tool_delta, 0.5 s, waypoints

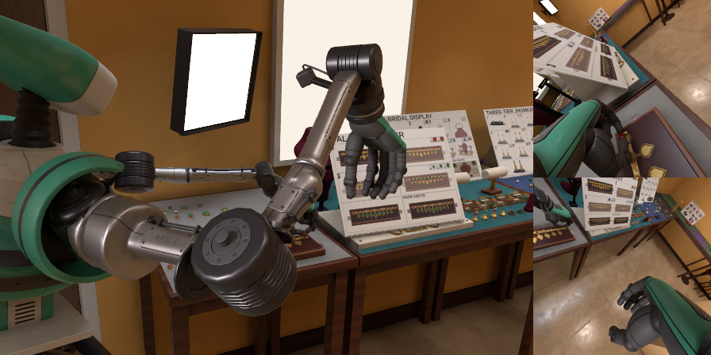R 162 262 747, -13 98 -13, 70 19 69, 36, tips 15 21 124, 21 72 125, 4 72 125, -12 73 122, -27 75 109. L 114 566 1221, 6 100 3, -91 7 -42, 3, tips 18 -34 106, 18 -58 108, 7 -45 63, -10 -43 56, -22 -42 50. Base. Camera 600, 1 31 95, 100 -2 0

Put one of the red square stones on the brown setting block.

R500500500499500500501t500500500i500501500l500500500 L500500508500500500498t500497498i501504498m500500500r500501500l500500500 B500500499
